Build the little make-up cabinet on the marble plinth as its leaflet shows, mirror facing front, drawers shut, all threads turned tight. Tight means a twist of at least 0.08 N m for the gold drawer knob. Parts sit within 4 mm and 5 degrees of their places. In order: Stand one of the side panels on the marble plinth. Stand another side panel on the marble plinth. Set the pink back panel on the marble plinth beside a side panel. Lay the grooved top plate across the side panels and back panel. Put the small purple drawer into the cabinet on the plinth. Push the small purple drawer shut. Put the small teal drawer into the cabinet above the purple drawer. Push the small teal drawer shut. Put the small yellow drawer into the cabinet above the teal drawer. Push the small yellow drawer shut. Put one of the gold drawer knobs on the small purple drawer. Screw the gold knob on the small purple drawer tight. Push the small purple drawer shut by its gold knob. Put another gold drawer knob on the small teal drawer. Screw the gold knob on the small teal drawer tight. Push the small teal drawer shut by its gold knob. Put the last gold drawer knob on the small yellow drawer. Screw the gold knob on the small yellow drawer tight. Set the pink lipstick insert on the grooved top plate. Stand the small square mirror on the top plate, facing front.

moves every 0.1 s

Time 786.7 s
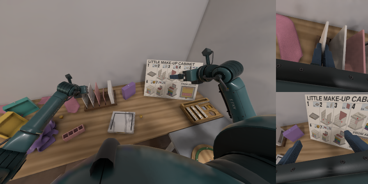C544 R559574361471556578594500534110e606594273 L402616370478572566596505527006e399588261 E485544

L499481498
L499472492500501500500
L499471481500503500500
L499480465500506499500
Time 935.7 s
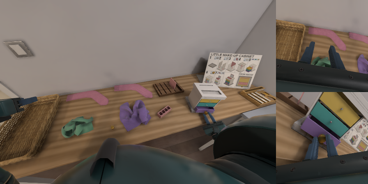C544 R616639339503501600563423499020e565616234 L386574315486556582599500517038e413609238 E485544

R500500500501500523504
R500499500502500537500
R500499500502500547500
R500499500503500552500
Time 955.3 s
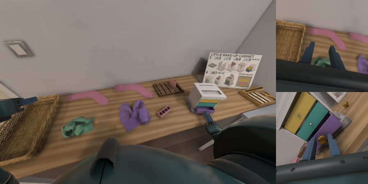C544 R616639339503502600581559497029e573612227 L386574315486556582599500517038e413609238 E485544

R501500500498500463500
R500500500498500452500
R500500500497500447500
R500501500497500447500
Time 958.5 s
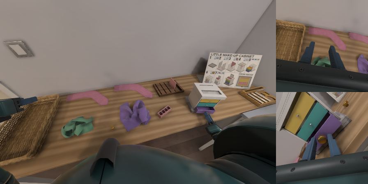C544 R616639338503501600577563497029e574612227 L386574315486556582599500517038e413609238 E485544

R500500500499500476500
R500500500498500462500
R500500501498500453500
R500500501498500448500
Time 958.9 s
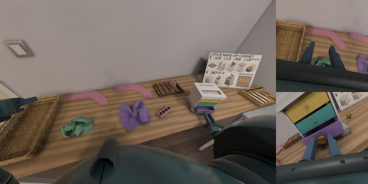C544 R616639339503501600598518497029e569614230 L386574315486556582599500517038e413609238 E485544

R500501500497500446500e488504509
R500500500497500446500
R500500500497500449500
R500500501498500457500
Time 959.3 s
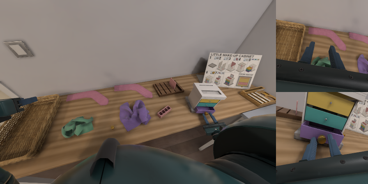C544 R616639339503501600583444498029e564616234 L386574315486556582599500517038e413609238 E485544

R501500500498500469500
R500500500499500483500
R500500500
hold
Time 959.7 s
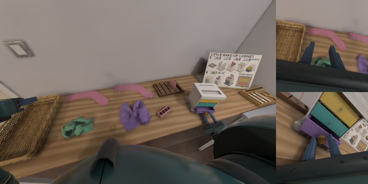C544 R616639339503501600562422499029e562616236 L386574315486556582599500517038e413609238 E485544

hold
R500500500500500500486
R500500500500500502500
R500500499500500512500
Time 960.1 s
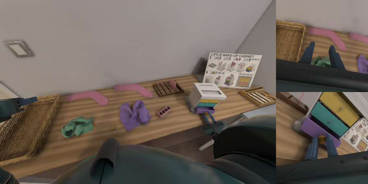C544 R616639339503502600565424499020e562616235 L386574315486556582599500517038e413609238 E485544

R500500499501500523500
R500500500502500537500
R500499500503500548493
R500499500503500553504e514496489
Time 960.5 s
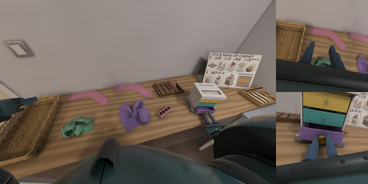C544 R616639339503502600596472498020e565615233 L386574315486556582599500517038e413609238 E485544

R500499500503500553500
R499500500503500553500
R499500500503500552500
R500500499502500543500
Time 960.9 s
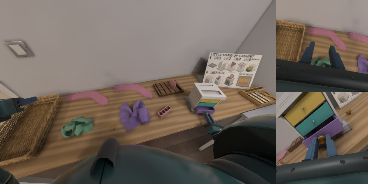C544 R616639338503501600589546497020e571613229 L386574315486556582599500517038e413609238 E485544

R500500499502500531510
R500500500501500517509
R500500500500500504500
R500500499499500489500
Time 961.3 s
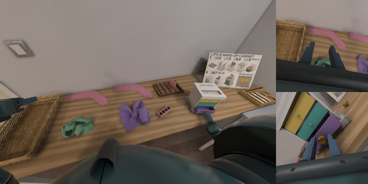C544 R616639338503501600578562497029e573612227 L386574315486556582599500517038e413609238 E485544

R500500498499500476500
R500500499498500463500
R500500500498500452500e489504507
R500500500497500448500
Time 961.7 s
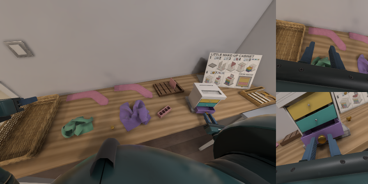C544 R616639338503501600600508497029e569614229 L386574315486556582599500517038e413609238 E485544

R500500500497500447500
R501500500497500446500
R500500501497500448500
R500500501498500457500
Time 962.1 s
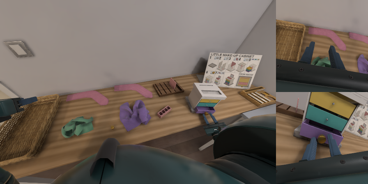C544 R616639338503502600578437499029e564616233 L386574315486556582599500517038e413609238 E485544

R500500500499500468500
R500500500499499483500
hold
R500500500
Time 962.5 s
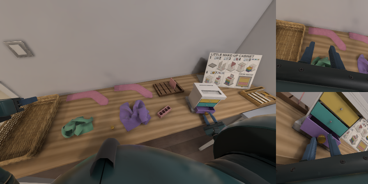C544 R616639338503502600562422500029e562616235 L386574315486556582599500517038e413609238 E485544

hold
R500500500500500500481
hold
R500500500500501502500
R500500501501501511500
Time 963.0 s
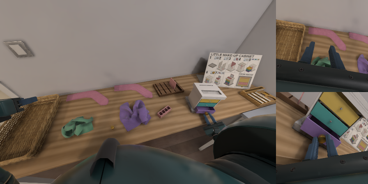C544 R616639338503502600565424499020e562616235 L386574315486556582599500517038e413609238 E485544

R500500502502500523500
R501500504502500537500
R501499505502500545500e513497493
R500500505502500545500e513497493
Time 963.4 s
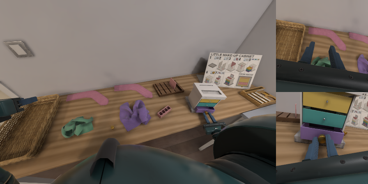C544 R616639340503502600595469498020e566615234 L386574315486556582599500517038e413609238 E485544

R500500504502500540500e511497495
R499500504502500533500e508497497
R499499503502500527500
R500500503502500525500
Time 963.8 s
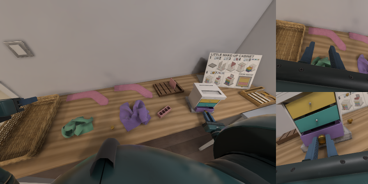C544 R616639341503501600599516497020e569614232 L386574315486556582599500517038e413609238 E485544

R500500502501500525500
R500499502501500524500
R500499501501500524500
R500500500501500524500
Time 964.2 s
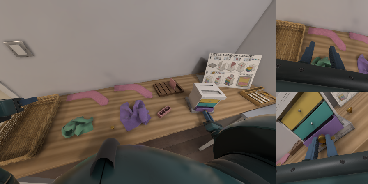C544 R616639342503502600587550497020e572613231 L386574315486556582599500517038e413609238 E485544

R500500499502500523500
R500500500501500514500
R500500500
hold
hold
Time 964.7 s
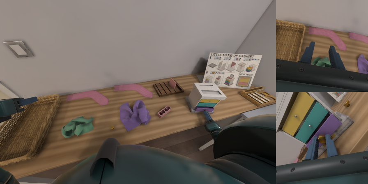C544 R616639342503501600577564497020e574613230 L386574315486556582599500517038e413609238 E485544

R500500500500500500510
R500500500500500500509
hold
hold
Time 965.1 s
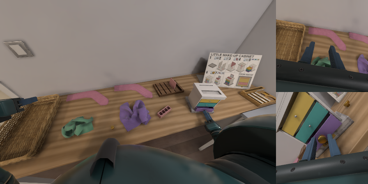C544 R616639342503501600577564497029e574613230 L386574315486556582599500517038e413609238 E485544

R500500500500500494500
R500500500499500484500
R500500500498500470500
R500500500498500457500
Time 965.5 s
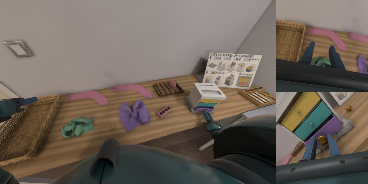C544 R616639342503502600590544497029e572614231 L386574315486556582599500517038e413609238 E485544

R500500500498500449500
R500501500497500447500e488504508
R500500500497500447500
R500500500497500446500
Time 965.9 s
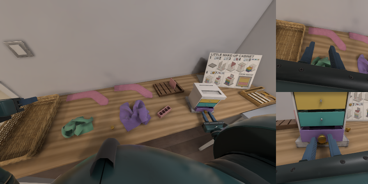C544 R616639342503502600595470498029e567615235 L386574315486556582599500517038e413609238 E485544

R500500501498500452500
R500501501498500463500
R501500500499500476500
R500500500499500489500
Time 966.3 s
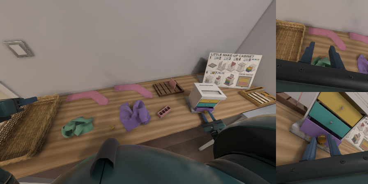C544 R616640342503501600564423499029e563617238 L386574315486556582599500517038e413609238 E485544

R500500500
R500500500500500500500
hold
hold
R500500500500500500481
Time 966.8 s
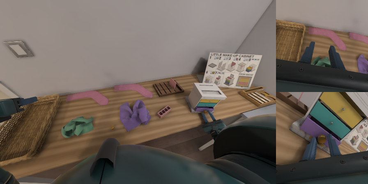C544 R616640342503501600562422499029e563617238 L386574315486556582599500517038e413609238 E485544

R500500500500500502500
R500500500500500511500
R500500500501500523500
R500500500502500537500
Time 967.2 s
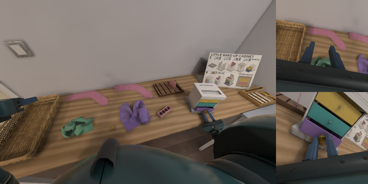C544 R616639342503502600574433499020e564616238 L386574315486556582599500517038e413609238 E485544

R500500500502500546500e511497489
R500500500502500546500
R499500500503500541500
R499500500502500534500
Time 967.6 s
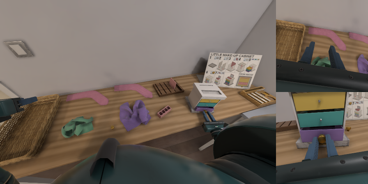C544 R616639342503501600599490497020e568615234 L386574315486556582599500517038e413609238 E485544

R500500500501500528500
R500500500501500525500
R500500500502500525500
R500500500502500525500
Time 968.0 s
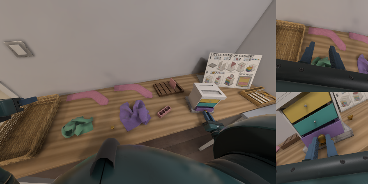C544 R616639342503501600596528497020e570614232 L386574315486556582599500517038e413609238 E485544

R500500500501500525500
R500500500501500525500
R500500500501500524500
R500500500501500515500
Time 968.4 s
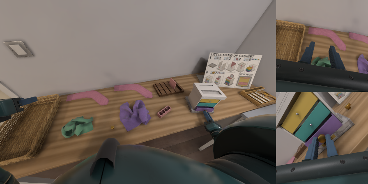C544 R616639342503501600580560497020e573613230 L386574315486556582599500517038e413609238 E485544

hold
hold
R500500503
R500500505
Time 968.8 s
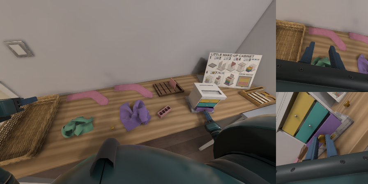C544 R616639342503501600577564497019e573613231 L386574315486556582599500517038e413609238 E485544

R500500507
R500500506
R500500505
R500500505500500501500
